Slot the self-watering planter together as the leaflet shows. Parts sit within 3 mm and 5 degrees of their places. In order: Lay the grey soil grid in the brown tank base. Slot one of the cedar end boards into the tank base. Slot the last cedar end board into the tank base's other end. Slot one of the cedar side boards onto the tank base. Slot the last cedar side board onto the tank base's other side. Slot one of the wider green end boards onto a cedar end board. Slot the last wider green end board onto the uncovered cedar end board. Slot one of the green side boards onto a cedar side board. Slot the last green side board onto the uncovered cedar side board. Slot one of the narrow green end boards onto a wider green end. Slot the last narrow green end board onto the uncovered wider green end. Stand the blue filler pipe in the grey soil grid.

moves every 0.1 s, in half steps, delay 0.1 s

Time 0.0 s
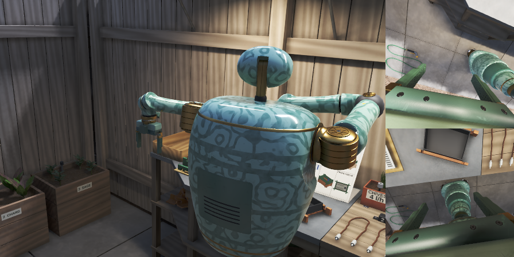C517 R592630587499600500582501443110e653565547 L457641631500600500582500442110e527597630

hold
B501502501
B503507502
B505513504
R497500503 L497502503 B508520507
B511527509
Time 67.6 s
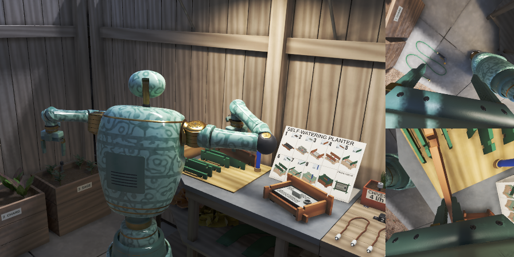C517 R560656667500600501580499560011e577623597 L317679708500600500596500472110e380635742

R563518403497508500500e429500389
R568518406497508500500e427494404
R572518413500508500500e432502424
R578518416500508500500e444518446
R581518419499506499500e456526462
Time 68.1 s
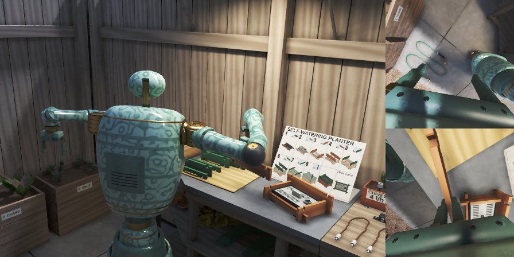C517 R577661644499600501584500555011e560626574 L317679708500600500596500472110e380635742

R583518422499506499500e466518472
R588516424499508499500e475510479
R587516427499508499500e489518494
R583518431499506499500
R579518438499506499500
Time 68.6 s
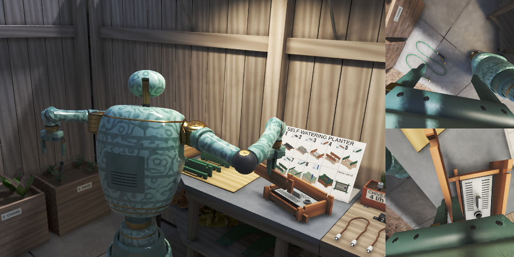C517 R599666625499600501587500550011e555631571 L317680708500600500596500472110e380635742

R561518451
R539522466
R522520482499502499500
R512514492e504520507
R506506497e501514504
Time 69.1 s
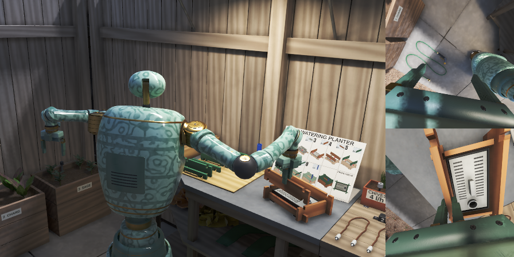C517 R611671615500600500588500547011e556636572 L317679708500600500596500472110e380635742

hold
hold
hold
hold
hold
hold
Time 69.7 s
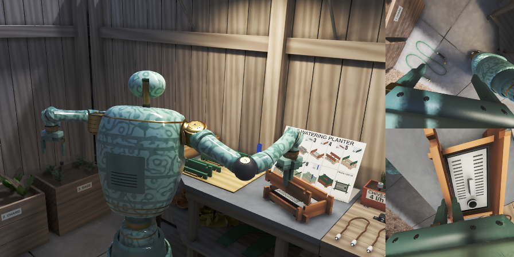C517 R611671615500600500588500547011e556636573 L317679708500600500596500472110e380635742

R499512496501500499500
R500526494
R499532496
R499528499
R499524501
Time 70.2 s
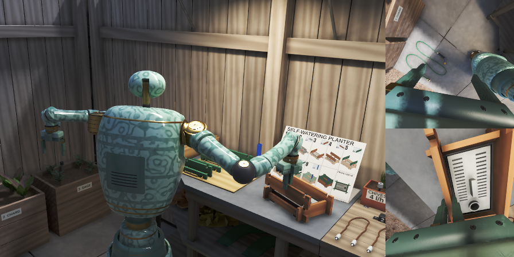C517 R611677614501600501588499547011e554641573 L318679708500600500596500472110e380635742

R499520499
R499518499
R500516500e496520504
R500518500
R500518500
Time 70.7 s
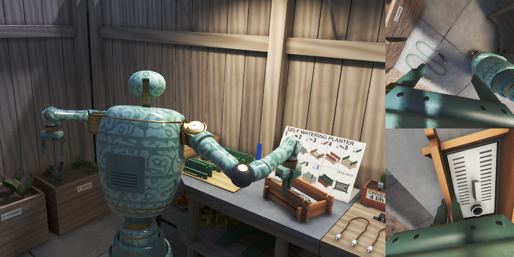C517 R611682615501600501588499547011e553645573 L317679708500600500596500472110e380635742

hold
hold
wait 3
R499502499500500500511
R499496499
R500480500
